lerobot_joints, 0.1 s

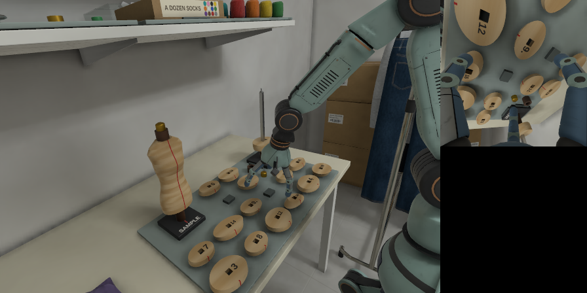R joints -22 0 129 -21 26 33, 369 127 122, 28 2 -96, 95 9 28, 139, tips 0 -78 147, 67 39 147, -67 39 147. Torso joints 156. Base. Camera -63 650 569, 72 -55 -41, -64 -76 -10
{"j1.pos": -21.9, "j2.pos": 0.1, "j3.pos": 129.3, "j4.pos": -20.9, "j5.pos": 25.9, "j6.pos": 33.1, "grip.pos": 98, "thumb_x.pos": 0.0, "thumb_y.pos": -78.0, "thumb_z.pos": 146.6, "index_x.pos": 67.1, "index_y.pos": 38.6, "index_z.pos": 146.7, "middle_x.pos": -67.2, "middle_y.pos": 38.7, "middle_z.pos": 146.7, "t1.pos": 155.7, "forward.pos": 0.0, "left.pos": 0.0, "turn_left.pos": 0.0}

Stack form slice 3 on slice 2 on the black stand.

{"j1.pos": -30.8, "j2.pos": 0.5, "j3.pos": 129.6, "j4.pos": -27.5, "j5.pos": 28.0, "j6.pos": 47.7, "grip.pos": 98, "thumb_x.pos": 0.0, "thumb_y.pos": -77.5, "thumb_z.pos": 146.4, "index_x.pos": 67.4, "index_y.pos": 38.8, "index_z.pos": 146.5, "middle_x.pos": -67.0, "middle_y.pos": 38.8, "middle_z.pos": 146.7, "t1.pos": 155.7, "forward.pos": -0.1, "left.pos": 0.2, "turn_left.pos": 0.0}
